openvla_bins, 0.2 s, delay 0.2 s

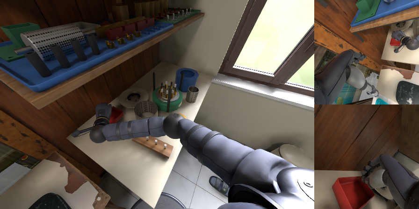R -302 38 665, -16 8 98, -19 -98 5, 3, tips 15 38 124, 24 55 125, 6 58 125, -10 42 56, -22 42 51. L -446 62 162, 0 70 72, 23 70 -68, 96, tips 15 12 123, 21 -106 124, 4 -106 125, -13 -107 122, -28 -104 102. Base. Head -13 46. Camera 591, 0 -70 -72

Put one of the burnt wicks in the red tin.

128 135 135 128 128 128 12 128 121 130 129 132 129 128 133 130 128 128 128 128 128 128 128 128 128 128 128 128 255 128 128 128 128 128 128 128 128 128 128 128 128 128 128 128 128 128 128 128 128
